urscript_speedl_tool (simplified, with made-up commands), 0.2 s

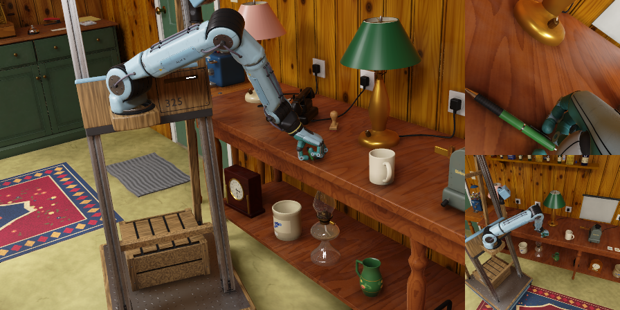R 219 821 1875, 0 100 0, 100 0 3, 11, tips 17 28 106, 18 65 107, 6 43 74, -10 40 66, -21 39 59. Camera 1576, -3 38 92, 100 8 0

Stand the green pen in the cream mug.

speedl(in_tool([0.000, 0.000, 0.000, 0.00, 0.00, 0.00]), a=5)
rq_move(224)
set_thumb([0.000, 0.000, 0.000])
set_index([-0.001, 0.001, 0.005])
set_middle([0.000, 0.000, 0.000])
set_ring([0.000, 0.000, 0.000])
set_little([0.000, 0.000, 0.000])
